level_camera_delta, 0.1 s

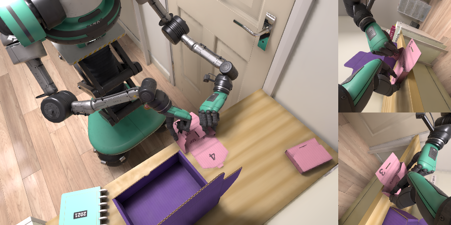R -28 763 402, 1 80 -60, 88 28 38, 0, tips 14 33 124, 17 46 124, 6 45 62, -10 42 56, -22 42 51. L 85 773 432, 8 77 -64, 78 35 52, 6, tips 14 -32 124, 15 -64 126, 7 -43 73, -10 -41 65, -22 -40 58. Base. Camera 792, -7 83 55, 100 9 0

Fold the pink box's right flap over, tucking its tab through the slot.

R494491502505499490500t501499500i500502500m500500500r499499501l501500500 L500503500500500500499t501500500i500503499m500500500r500500500l500500500 B500500500
